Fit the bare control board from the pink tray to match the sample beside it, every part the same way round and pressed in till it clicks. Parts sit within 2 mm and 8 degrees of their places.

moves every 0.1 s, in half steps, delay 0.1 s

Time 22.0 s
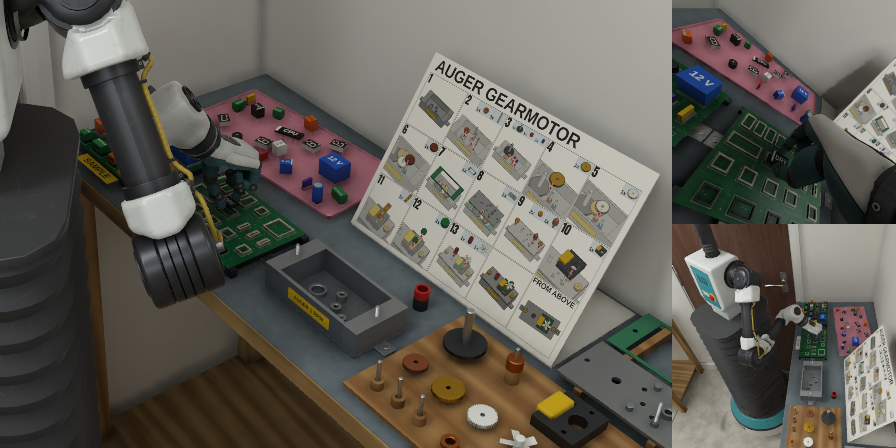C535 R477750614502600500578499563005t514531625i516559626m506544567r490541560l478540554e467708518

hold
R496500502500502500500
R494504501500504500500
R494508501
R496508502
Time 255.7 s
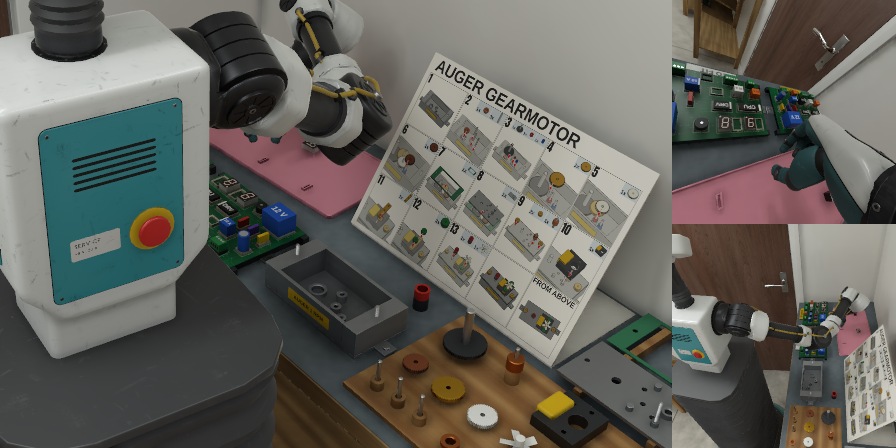C535 R486741651500600500400500498010t515529625i515565625m506544574r490540566l479539559e514687576

B546506499
B549506499
B549506499
B548506498
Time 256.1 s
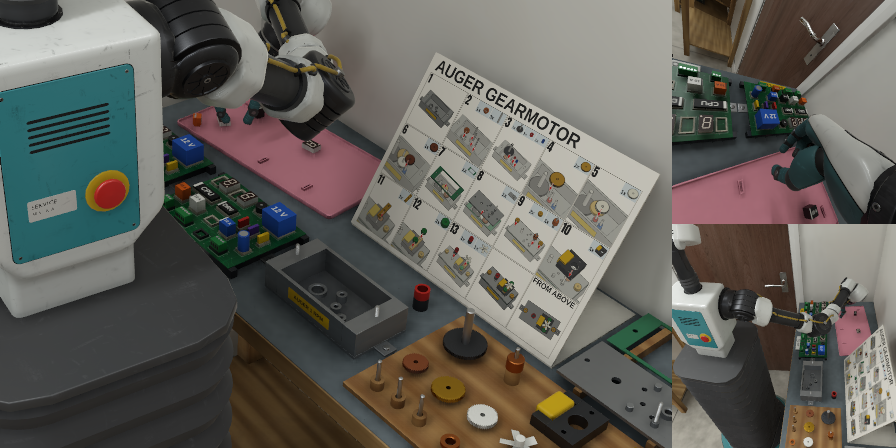C535 R473741666500600500400500498010t515529625i515565625m506544574r490540566l479539559e502687590

B547506499
B543506499
B538505499
B531504499
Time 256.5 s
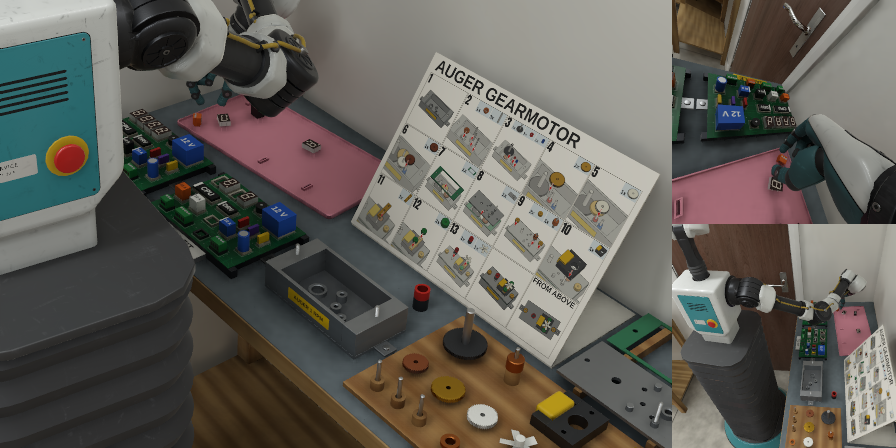C535 R462741680500600500400500499010t515529625i515565625m506544574r490540566l479539559e490687604

B524503499
B515502500
B507501500
hold
